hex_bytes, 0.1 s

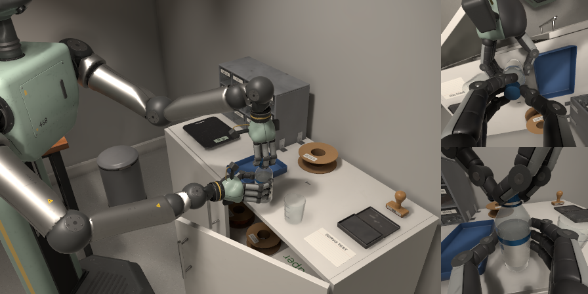R 94 748 969, 89 15 44, 44 1 -90, 49, tips 0 -34 144, 23 33 147, 0 33 146, -23 32 146. L 94 668 973, 3 100 1, -20 -1 98, 21, tips 0 17 144, 23 -3 142, 0 -22 147, -23 -13 145. Camera 1621, -3 53 85, 100 5 0

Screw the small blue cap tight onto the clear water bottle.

800800800800800800BA68008008008008008008008008008008008007FB80380180D802A55F33800800800800800800800800800800800800
